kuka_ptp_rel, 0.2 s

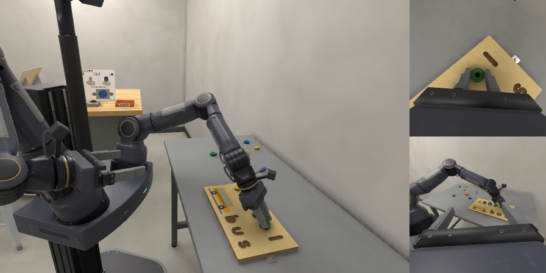R joints 25 -16 -22 131 56 86 50, 295 -225 293, 51 84 -17, 86 -52 4, 110. L joints 2 66 40 77 90 -46 55, 657 -17 37, 54 -16 -83, -28 -96 0, 32. Torso joints 504. Base. Camera 581 -654 558, -21 91 -36, 97 24 5

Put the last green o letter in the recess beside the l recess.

L: PTP_REL {A1 0.04, A2 0.31, A3 -0.26, A4 -0.01, A5 -0.36, A6 0.32, A7 0.28}
L: GRIP(0.0)
